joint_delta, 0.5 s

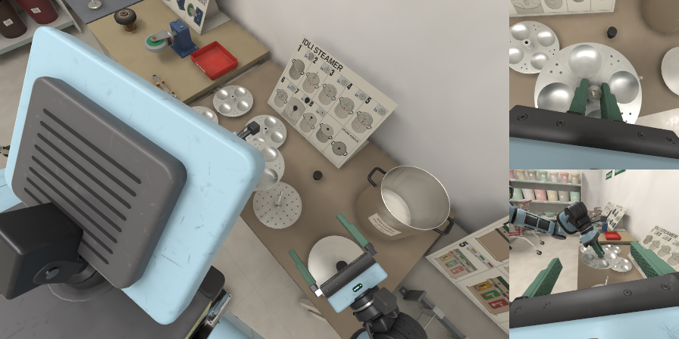R joints 23 44 37 135 -58 70 -46, 354 -272 352, 39 92 -7, 89 -36 28, 110. L joints 84 11 -56 112 -138 97 38, 500 -38 193, 46 -35 -82, -61 -80 1, 20. Torso joints 424. Base. Camera 207 -203 852, 36 22 -91, 55 -83 2

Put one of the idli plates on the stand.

R500500500501499499500500 L536360438380462473520490 B500500500
